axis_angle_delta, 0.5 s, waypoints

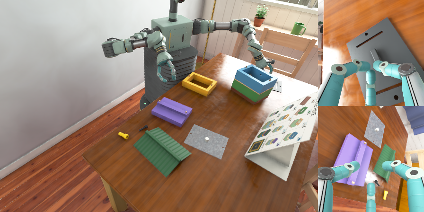R 504 -325 202, 76 -7 -65, 28 -87 42, 50, tips 0 -33 146, 28 17 146, -28 17 146. L 644 447 55, 53 37 -77, 54 -84 -3, 7, tips 0 13 143, 9 -5 142, -10 -6 142. Base. Camera 1231 -853 807, -62 39 -68, 51 86 3

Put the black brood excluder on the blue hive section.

right position: 0.0 0.0 0.0; rotation: 0.97 0.26 0.01 0.1; gripper: 5.0; thumb: 0.0 -0.1 0.0; index: 0.1 0.0 0.1; middle: -0.1 0.0 0.1
left position: 0.0 0.1 -0.2; rotation: 0.46 -0.07 0.88 0.5; gripper: 2.7; thumb: 0.0 1.4 0.3; index: 0.6 -0.4 0.5; middle: -0.6 -0.3 0.5
